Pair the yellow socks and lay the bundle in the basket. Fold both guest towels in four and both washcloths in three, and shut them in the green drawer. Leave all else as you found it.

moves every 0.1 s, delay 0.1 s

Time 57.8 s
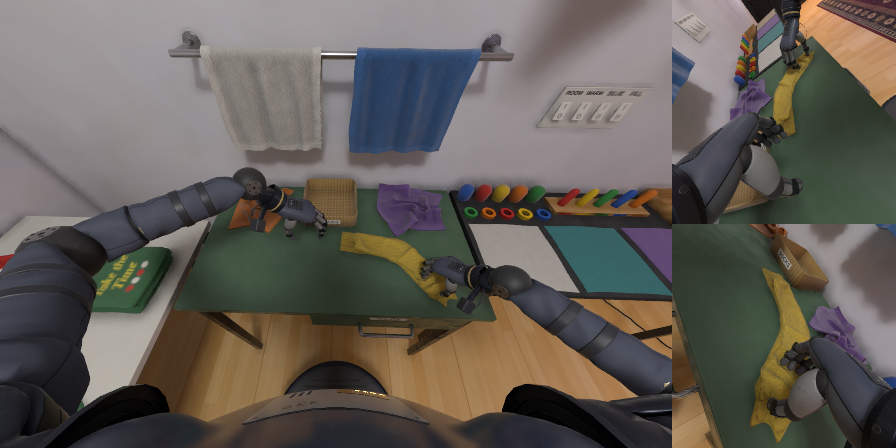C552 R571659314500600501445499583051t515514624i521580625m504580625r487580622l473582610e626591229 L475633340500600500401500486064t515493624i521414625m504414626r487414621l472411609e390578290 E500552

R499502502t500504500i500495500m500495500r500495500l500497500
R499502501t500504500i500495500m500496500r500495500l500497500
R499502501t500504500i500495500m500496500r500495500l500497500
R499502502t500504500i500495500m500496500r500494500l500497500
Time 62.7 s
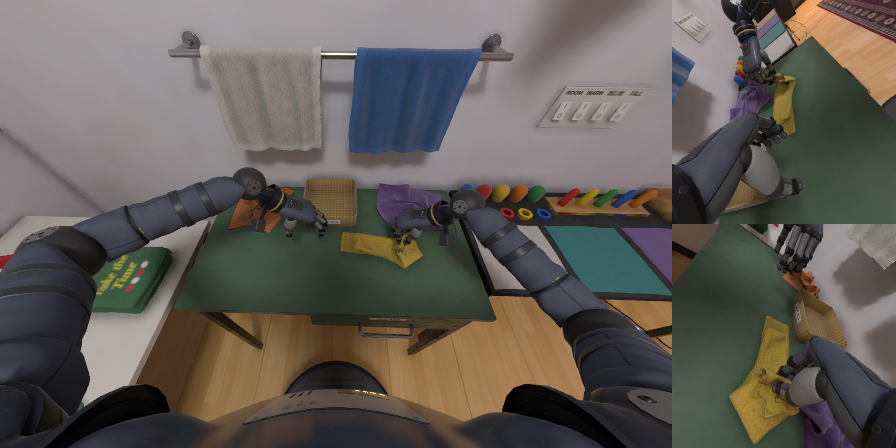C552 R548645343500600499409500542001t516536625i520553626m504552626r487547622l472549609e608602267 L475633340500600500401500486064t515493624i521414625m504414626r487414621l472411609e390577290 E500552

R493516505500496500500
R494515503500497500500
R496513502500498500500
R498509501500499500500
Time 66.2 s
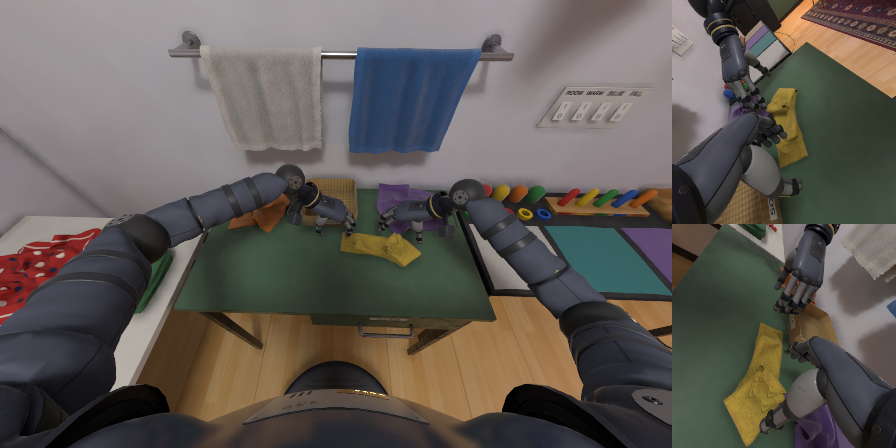C552 R547637344500600500410500544096t515488623i521606624m504607626r487607622l472604602e609600268 L497638346500600499400500500064t515493624i521414625m504414626r487414621l472411609e411583301 E500552

R526490487500507500500 L528512508501505500500e532503508
R527492486500507500500 L524513507500505500500e531502507
R526494486500507500500 L518513505500505500500
R526495487500508500500 L512513503501505500500
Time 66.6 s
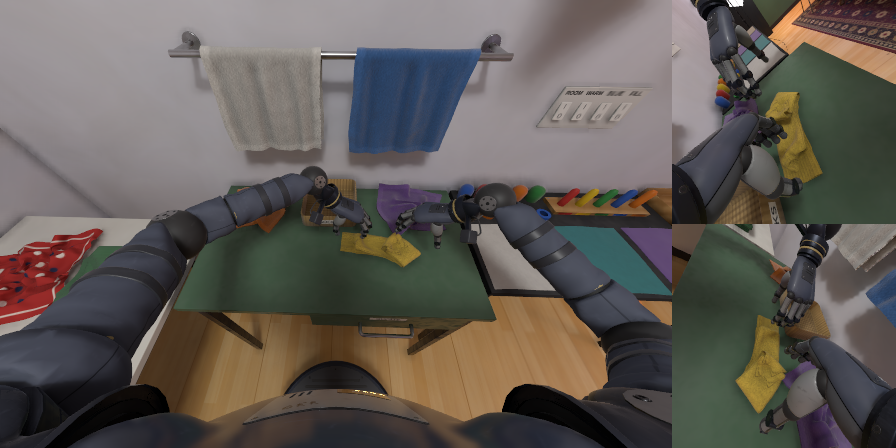C552 R558633338500600500416500554096t515488623i521606624m504607626r487607622l472604602e618596259 L509644349500600499400500508064t515493624i521414625m504414626r487414621l472411609e426585305 E500552

R524496487499508500500 L505513502501504499500
R523497487499508500500 L501513500
R523498487500509500500 L499514500500500500500
R524498487500510500500 L500514500
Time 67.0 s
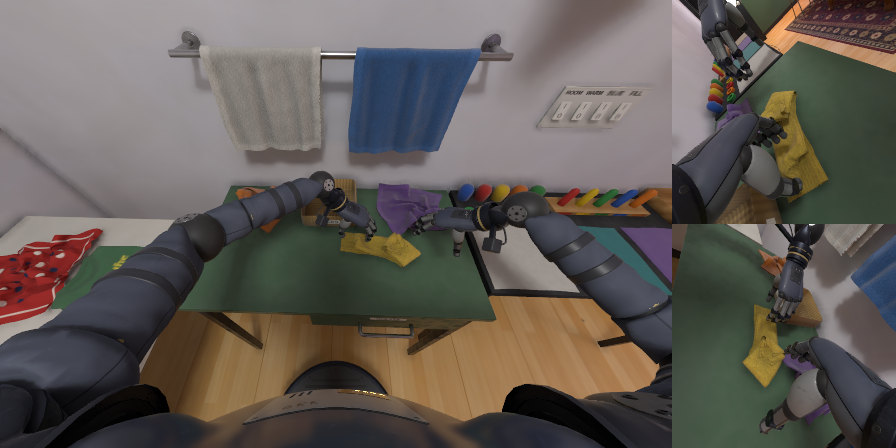C552 R569631332500600500423500564096t515488623i521606624m504607626r487607622l472604602e625588249 L513650350500600500401500513064t515493624i521414625m504414626r487414621l472411609e432587305 E500552

R524498487500509500500 L501514500
R523499488500508500500 L500514500
R519500490500507500500 L499512500
R514499492500506500500 L499509500
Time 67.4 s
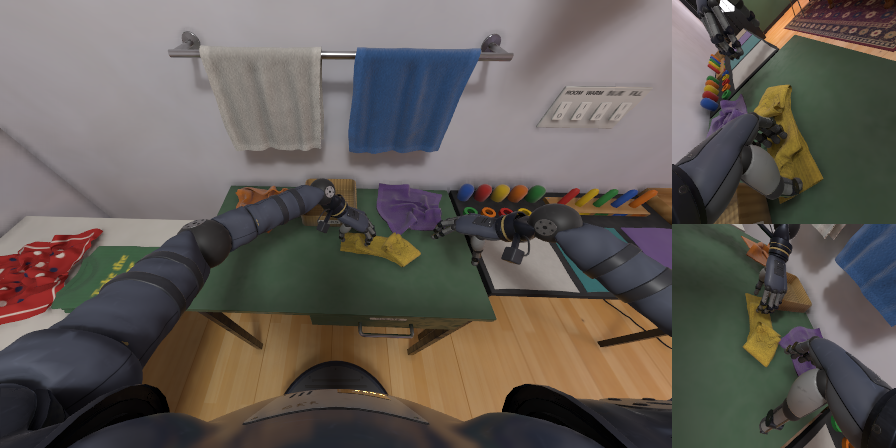C552 R580630327500600500433500574096t515488623i521606624m504607626r487607622l472604602e632577239 L513657350500600500401500513064t515493624i521414625m504414626r487414621l472411609e434590304 E500552

R510499494500504500500 L500506500
R506500496 L500504500
R503500498499501500500
R501500500
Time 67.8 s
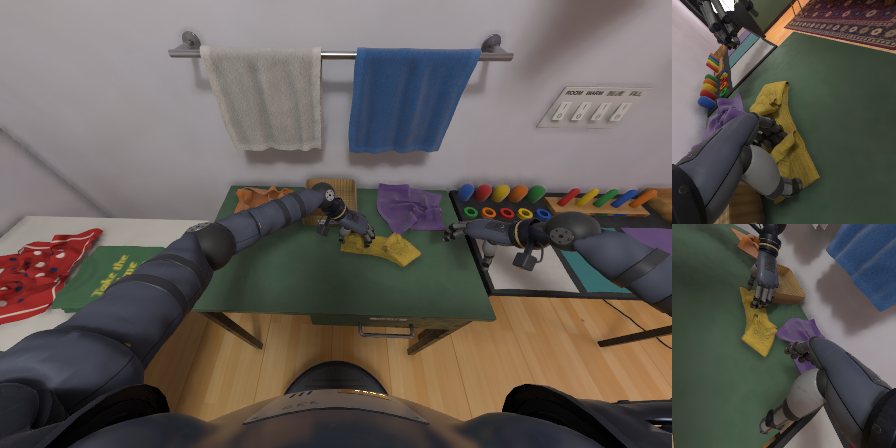C552 R585630324500600501437499578096t515488623i521606624m504607626r487607622l472604602e635568236 L513659351500600500401500513064t515493624i521414625m504414625r487414621l472411609e436592303 E500552

Lm499500500
hold
Lm499499500
hold
Lm500499500
Li499500500
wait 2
L499502500500500498500
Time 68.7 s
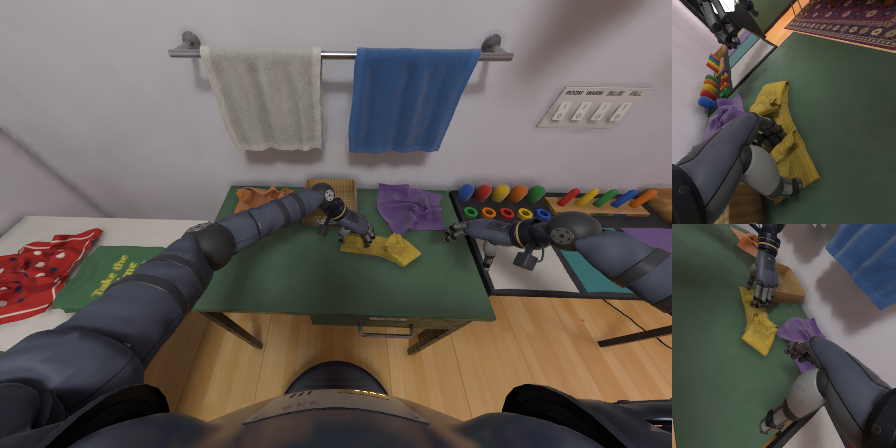C552 R585630324500600500438500578096t515488623i521606624m504607626r487607622l472604602e635568236 L513659351501600500401500513064t515493624i521414625m504414625r487414621l472411609e436592303 E500552

L499502500499500496500
L499501500
Li501500500
hold
